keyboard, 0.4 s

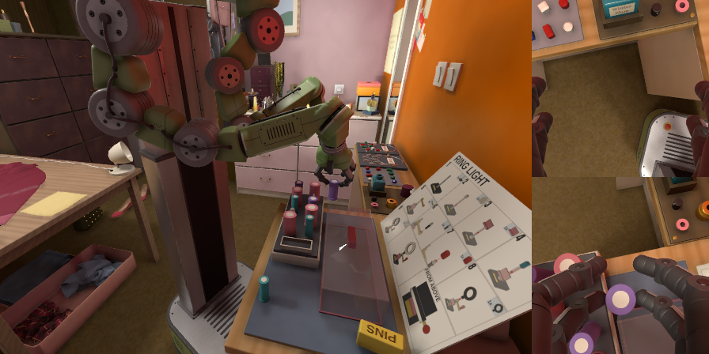R 204 340 668, 24 84 49, 90 -1 -44, 22, tips 18 -19 146, 18 19 146, -18 21 147, -18 -21 147. L 263 345 896, 39 91 -17, -46 4 -88, 126, tips 18 74 147, 18 -74 147, -18 -74 147, -18 74 147. Base. Camera 495, -1 45 89, 100 3 0

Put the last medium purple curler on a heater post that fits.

R> a64 r24 s31 e8 middle 0 -1 -1 ring 0 1 0
